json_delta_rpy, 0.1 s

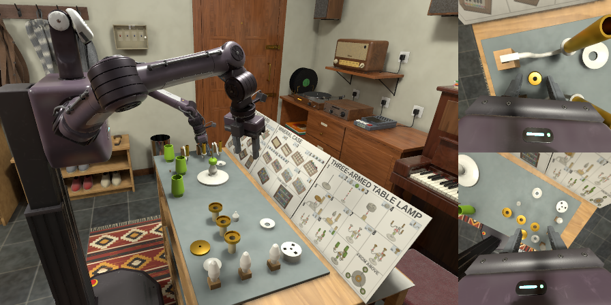R 528 -362 369, 18 12 -98, 53 -85 0, 54. L 638 389 38, 32 -10 -94, -29 -96 0, 50. Base. Camera 195 -1059 714, 34 85 -41, 93 -36 1

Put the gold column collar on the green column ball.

{"left": {"position": {"x": 0.8, "y": 0.1, "z": -1.0}}}
